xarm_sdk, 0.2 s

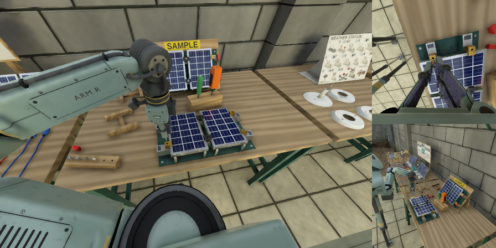R 515 6 988, 0 1 -100, 97 -23 0, 7. Base. Head -11 49. Camera 233 -16 1341, 65 -13 -75, -20 -98 0
arm.set_servo_cartesian([514.5, 5.6, 987.6, 179.9, -0.5, 76.8])
arm.set_gripper_position(53)
base.move(0.0, 0.0, 0.0)
head.move(-11.4, 48.6)

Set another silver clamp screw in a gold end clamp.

arm.set_servo_cartesian([514.9, -2.6, 983.6, 179.7, 0.0, 76.8])
arm.set_gripper_position(38)
base.move(0.2, 0.1, 0.0)
